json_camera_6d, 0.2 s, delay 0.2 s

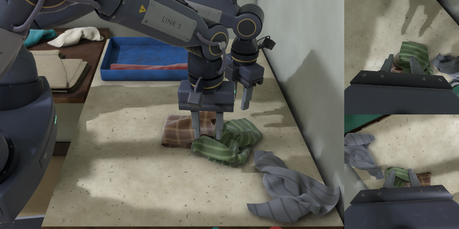R 79 39 779, 9 80 59, -98 -5 21, 36. L 181 -39 967, 1 81 59, 49 51 -70, 46. Base. Camera 611, 0 -81 -59
{"right": {"position": [0.079, 0.039, 0.779], "rotation": [-0.200, 0.593, -0.780, -0.976, -0.047, 0.215], "gripper": 0.036}, "left": {"position": [0.181, -0.039, 0.967], "rotation": [0.870, -0.296, 0.395, 0.494, 0.512, -0.703], "gripper": 0.046}, "base": [0.000, 0.000, 0.000]}

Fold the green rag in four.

{"right": {"position": [0.079, 0.039, 0.779], "rotation": [-0.200, 0.593, -0.780, -0.975, -0.047, 0.215], "gripper": 0.036}, "left": {"position": [0.183, -0.029, 0.964], "rotation": [0.894, -0.268, 0.359, 0.448, 0.527, -0.722], "gripper": 0.046}, "base": [0.000, 0.000, 0.000]}
